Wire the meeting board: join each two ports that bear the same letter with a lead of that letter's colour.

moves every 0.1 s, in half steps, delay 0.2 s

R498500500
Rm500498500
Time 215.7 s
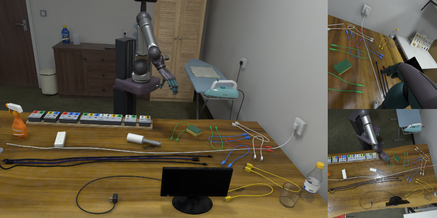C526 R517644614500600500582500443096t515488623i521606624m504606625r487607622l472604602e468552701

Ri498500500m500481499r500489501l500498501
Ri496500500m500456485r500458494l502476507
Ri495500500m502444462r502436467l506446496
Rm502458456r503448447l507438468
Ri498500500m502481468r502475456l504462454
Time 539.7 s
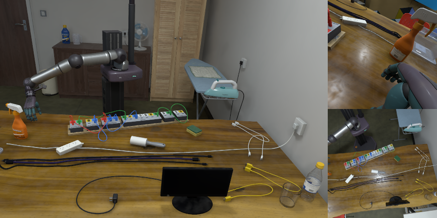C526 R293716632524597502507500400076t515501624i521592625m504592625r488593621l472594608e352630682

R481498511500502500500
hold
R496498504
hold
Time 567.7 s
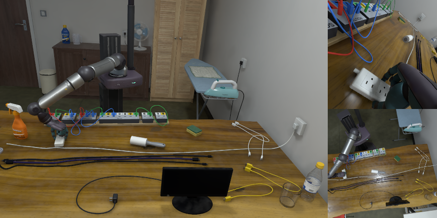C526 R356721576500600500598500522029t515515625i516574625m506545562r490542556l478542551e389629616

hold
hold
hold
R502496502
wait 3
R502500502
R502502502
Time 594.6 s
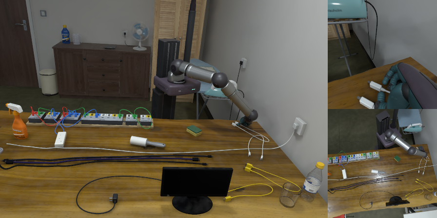C526 R659727667461585535567500574009t517530606i518564607m506544574r490541566l479539560e597626624

hold
hold
hold
Rt500505500i500496500
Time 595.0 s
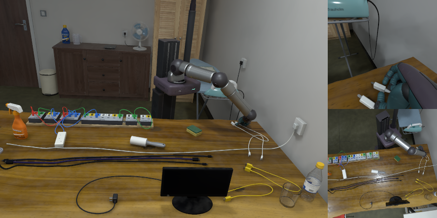C526 R658727668461585535567500574009t517530606i518564607m506544574r490541566l479539560e596625624

hold
Ri500495500
Ri500495500
R498498502t500501500i500495500
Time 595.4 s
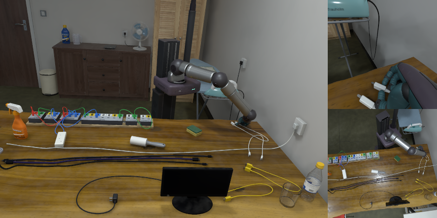C526 R657727669461585535567500574002t517535606i518560608m506544574r490541566l479539560e596625624

Rt500501500i500498500
Rt500500499i500498499
Rt501503498i501495498m500500498r500500498l500500498
Rt501506497i501493497m500500497r500500497l501500497
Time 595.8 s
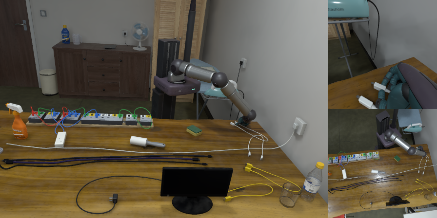C526 R657727669461585535567500574001t517535606i518557608m506544574r490541566l479539560e596625624

Rm500500497
Ri501494497m500500497r500500497l501501497
Rm500500497r500500497
Rm500500497l500500498
Rm500500497r500500497l500500498
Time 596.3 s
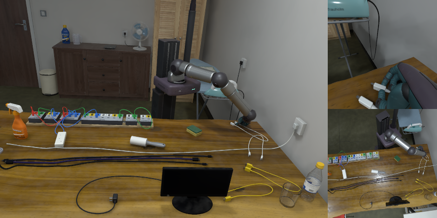C526 R657727669461585535567500574000t518535606i519556608m506544570r490541562l479540556e596625624

hold
Rm500500497r500501497l500501498
R498496500t501508496i502492495m500500497l500501498
R498488500t502515492i503486491m500501498r499501499
R496472500498502498500t503522486i505480485m500501499r499501499l500501499
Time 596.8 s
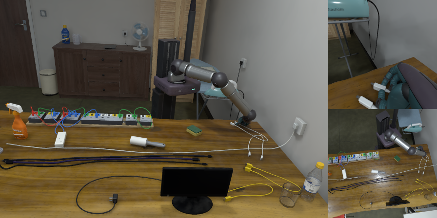C526 R657727669461585535567500574000t518535606i519556608m507544566r490541558l479540553e596625624

R494442498498504498500m500501499
R494410496498506496500i505479485r500501499l500501499
R492384494496508496500i505479484m500500499r500501499
R490368497496508496500t503522485
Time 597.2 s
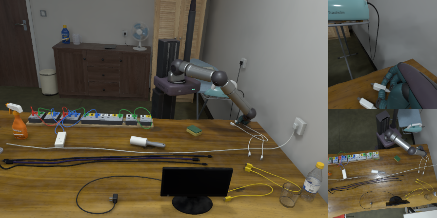C526 R657721669462586535568500573000t517536606i518556608m507545564r490542557l478541552e594617622

R488360495496510496500
R486358495496510496500
R486358493496510494500
R486358495494512494500
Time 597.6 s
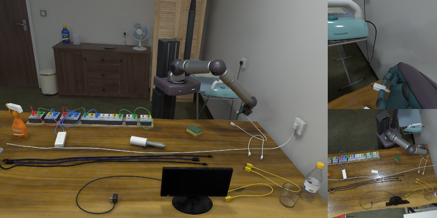C526 R656698668466587535572500569000t517536606i519556608m507545563r490543556l478542551e586597621

R486358495494512494500
R486358495494512496500
R486358495496512496500
R486358495496512496500
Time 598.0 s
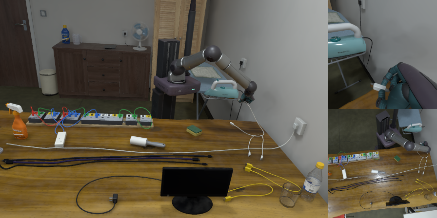C526 R654673666472590533577500564000t517536606i519556609m507545563r490543556l478542551e574578625

R486358495494512496500
R486360493494512496500
R486360493494512494500
R483360491492514494500
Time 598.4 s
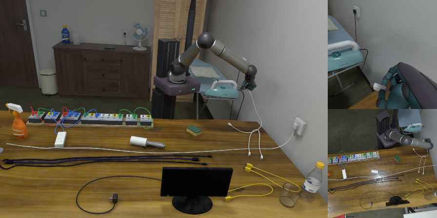C526 R652648665477592532581500558000t517536606i519556609m507545563r490543556l478542551e562562634

R483358487492516494500
R483360483490516495500
R483362477490520495500
R480364471486522493500
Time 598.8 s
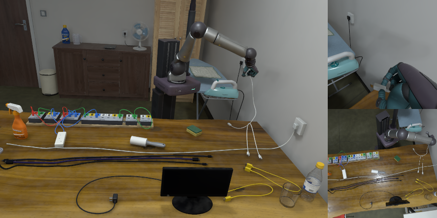C526 R650624663483594529586500550000t517536606i519556609m507545563r490543556l478542551e551551645

R478364463484526493500
R476368457482528493500
R475372445480534493500
R475380437476538493500
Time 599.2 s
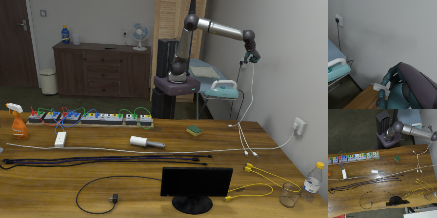C526 R648600657491597522593500538000t517536606i519556609m507545563r490543556l478542551e543544659

R472388423470544496500
R471400415468548496500
R471416409468550498500
R473436411468546500500
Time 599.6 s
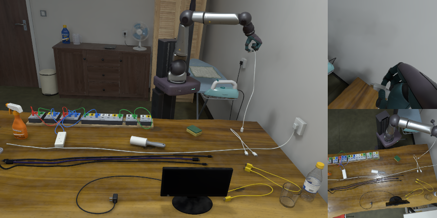C526 R643577643499600506599501510000t517536606i519556609m507545563r490543556l478542551e538541671

R478458429474536501500
R485476451482524501500
R491488474490514501500
hold
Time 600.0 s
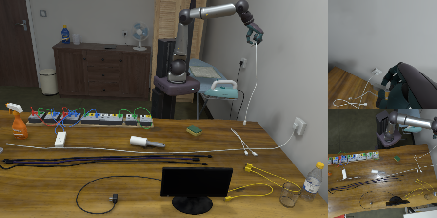C526 R640569630498600491599500488000t517536606i519556609m507545563r490543556l478542551e538540674

hold
hold
hold
hold
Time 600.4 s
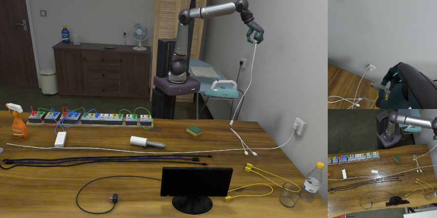C526 R640568627498599489599500484000t517536606i519556609m507545563r490543556l478542551e538540674

R496500500
R494500500
hold
hold
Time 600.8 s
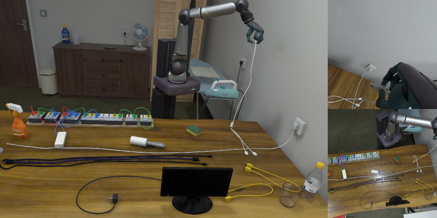C526 R640568627498599488599500484000t517536606i519556609m507545563r490543556l478542551e538540674

hold
hold
hold
hold
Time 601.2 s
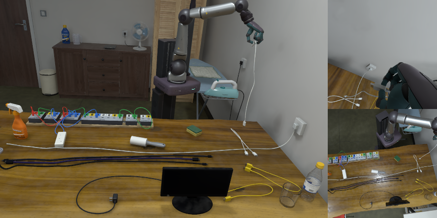C526 R639568627498599488599500484000t517536606i519556609m507545563r490543556l478542551e537540674

hold
hold
hold
hold
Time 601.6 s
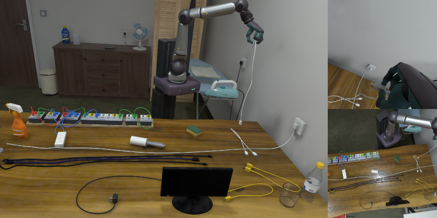C526 R639568627498599488599500484000t517536606i519556609m507545563r490543556l478542551e537540674

hold
hold
hold
hold
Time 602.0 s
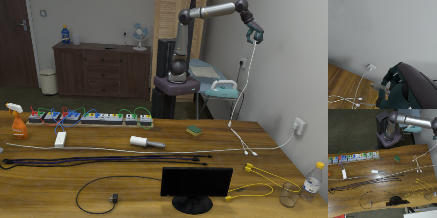C526 R639568627498599488599500484000t517536606i519556609m507545563r490543556l478542551e537540674

hold
hold
hold
hold
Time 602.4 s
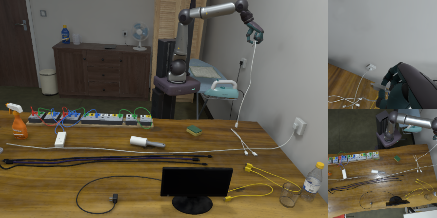C526 R639568627498599488599500484000t517536606i519556609m507545563r490543556l478542551e537540674

hold
hold
hold
hold
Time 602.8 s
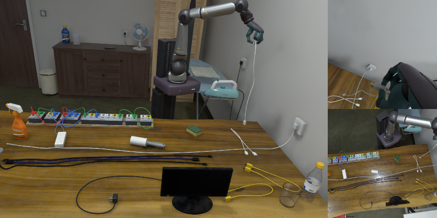C526 R639568627498599488599500484000t517536606i519556609m507545563r490543556l478542551e537540674

hold
hold
hold
hold
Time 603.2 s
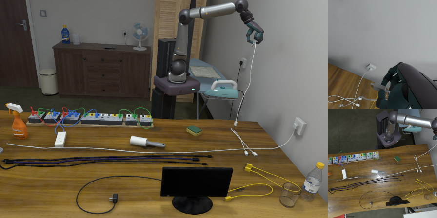C526 R639568627498599488599500484000t517536606i519556609m507545563r490543556l478542551e537540674

hold
hold
hold
hold
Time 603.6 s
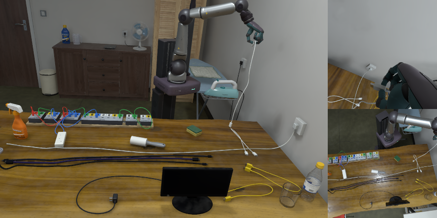C526 R639568627498599488599500484000t517536606i519556609m507545563r490543556l478542551e537540674

hold
hold
hold
hold
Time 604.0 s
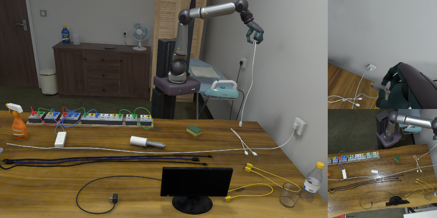C526 R639568627498599488599500484000t517536606i519556609m507545563r490543556l478542551e537540674

hold
hold
hold
hold
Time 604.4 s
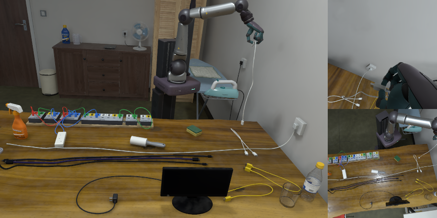C526 R639568627498599488599500484000t517536606i519556609m507545563r490543556l478542551e537540674

hold
hold
hold
hold
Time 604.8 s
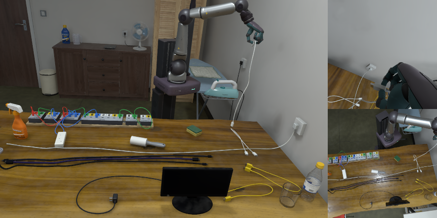C526 R639568627498599488599500484000t517536606i519556609m507545563r490543556l478542551e537540674

hold
hold
hold
hold
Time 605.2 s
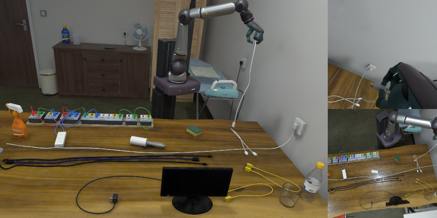C526 R639568627498599488599500484000t517536606i519556609m507545563r490543556l478542551e537540674

Rt504522486m500500499
R496498500
R495498490498502502500
R493498476498504502500
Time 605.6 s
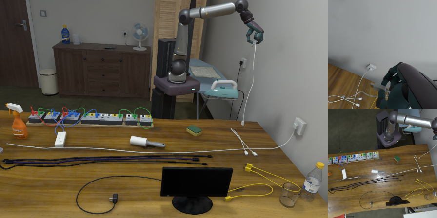C526 R639568627498599488599500484000t518536606i519556609m507545563r490543556l478542551e537540674

R489508449494510506500
R486520421492514508500
R480536393489520511500
R475550375487524513500
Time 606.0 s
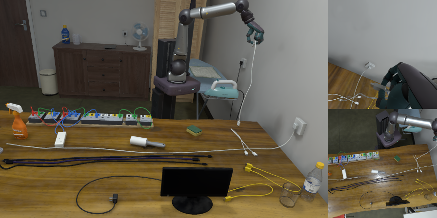C526 R638569622495599487598502480000t518536606i519556609m507545562r490543556l478542551e539541671

R465566376485528515500
R456582384485528517500
R445596403483530517500
R437606415483532517500
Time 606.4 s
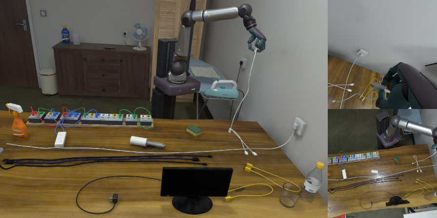C526 R633580598483596480593509463000t518536606i519556609m507545562r490543556l478542551e542543663

R430612428481532519500
R428616436481532519500
R427620442481532519500
R427622448483532517500
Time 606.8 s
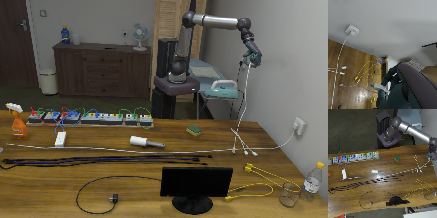C526 R621600583467591475582514445000t518536606i519556609m507545562r490543556l478542551e543543662

R425624452483532517500
R423626454483530517500
R422626458483530519500
R422626462483530519500
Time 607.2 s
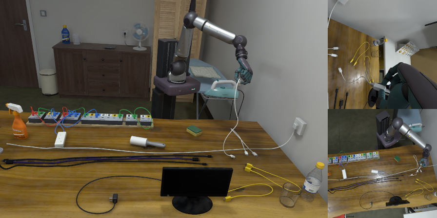C526 R609619575455585474570516430000t518536606i519556609m507545562r490543556l478542551e547544659

R422626468483532519500e547528451
R422628472481532517500
R419630480481532519500
R419630490481532519500
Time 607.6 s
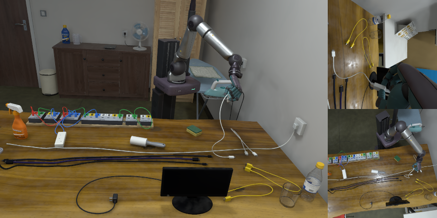C526 R595641568440577476553516417000t518536606i519556609m507545562r490543556l478542551e555549651

R420628504481532519500
R423624518481532517500
R431604530485528515500
R448578535489520513500e548550469
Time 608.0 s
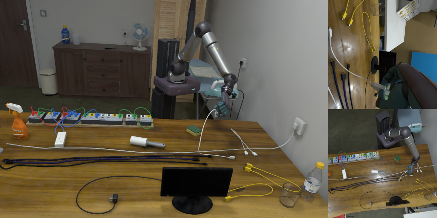C526 R581664567428567481534511407000t518536606i519556609m507545562r490543556l478542551e568559642

R469544526492512506500
R485520515
hold
hold
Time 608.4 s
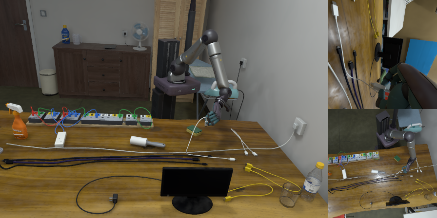C526 R572677572422560486522506403000t518536606i519556609m507545562r490543556l478542551e575565638

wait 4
R500498500
hold
hold
hold
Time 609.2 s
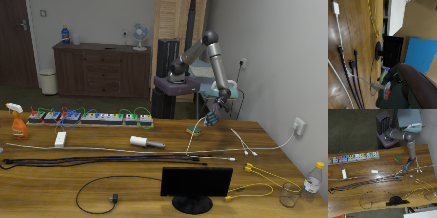C526 R572677572422561486522506403000t518536606i519556609m507545562r490543556l478542551e575565638

B499499500
B496497500
B491492500
B484485500
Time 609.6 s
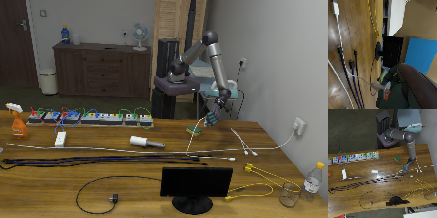C526 R572678572422560486522506403000t518536606i519556609m507545562r490543556l478542551e574565639

R494498502500500500500 B477478500
B471473500
B466468501
B461464501
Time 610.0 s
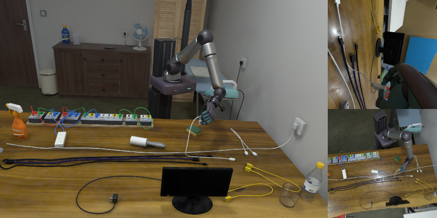C526 R560677576421560486522506403000t518536606i519556609m507545562r490543556l478542551e563565642

B456460500
B453457500
B450454500
B449452501
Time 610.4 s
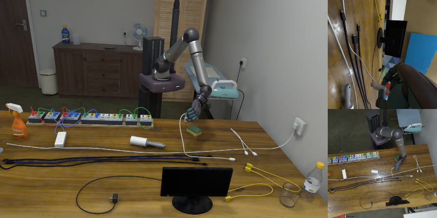C526 R534677585421560486522506403000t518536606i519556609m507545562r490543556l478542551e539565650

B448451501
B448451501
B448452500
B449454500
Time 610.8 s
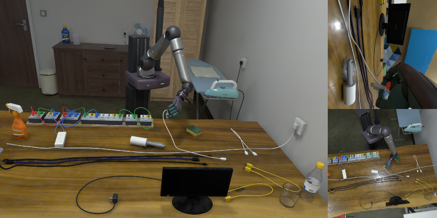C526 R509677592422560486522506403000t518536606i519556609m507545562r490543556l478542551e511565659

B452456500
B456459501
B460463501
B465468500
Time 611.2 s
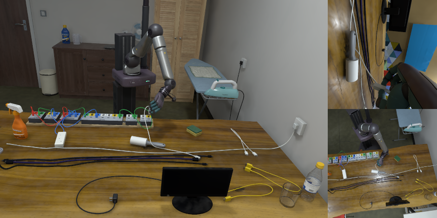C526 R482677601422560486522506403000t518536606i519556609m507545562r490543556l478542551e485565667

B470472500
B476478500
B482484500
B489490500
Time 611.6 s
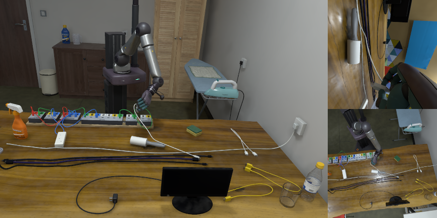C526 R465677606422560486523506403000t518536606i519556609m507545562r490543556l478542551e467565673

hold
hold
hold
B499500500
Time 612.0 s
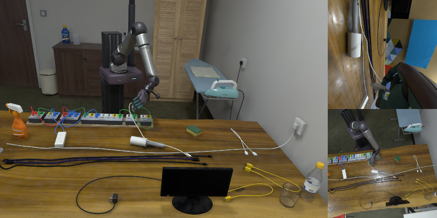C526 R462678607422560486523506403000t518536606i519556609m507545562r490543556l478542551e464565674

hold
R493504510498502500500
R483518525498504502500
R475534551496508504500
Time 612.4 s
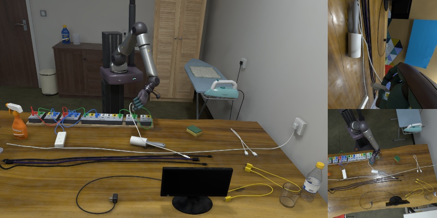C526 R461678608421560486522506403000t518536606i519556609m507545562r490543556l478542551e464565674

R466546584494512506500
R464556608492514508500
R462562618492516508500
R464570610492514508500e560558499
